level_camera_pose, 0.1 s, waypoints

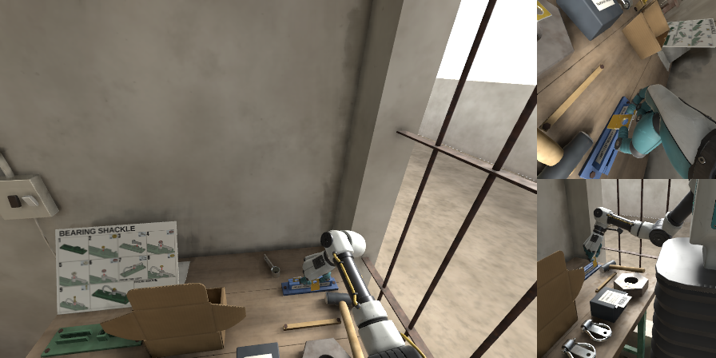R 162 683 507, 11 96 26, -98 14 -12, 16, tips 18 25 107, 17 66 108, 6 45 63, -10 43 56, -22 41 51. Base. Camera 789, 0 47 88, 100 0 0
R541671377511596526402514488016t500500500i500500500m500500500r500500500l500500500 B500500500

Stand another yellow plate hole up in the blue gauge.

R539673390513594530402517487000t500507496i502491495r500499500 B501500499
